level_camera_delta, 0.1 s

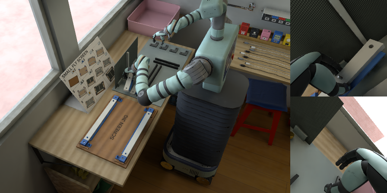R 94 1258 1634, -9 99 4, -90 -10 43, 47, tips 12 10 104, 18 69 105, 3 69 105. L -105 1314 1325, 0 100 1, 97 0 -25, 27, tips 13 -18 104, 17 -58 105, 3 -58 105. Base. Camera 1384, 0 75 66, 100 0 0

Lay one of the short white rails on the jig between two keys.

R500500500500500500501t500500500i500500500m500500500 L488491451500485500485t501486497i499510498m500505499 B500500500
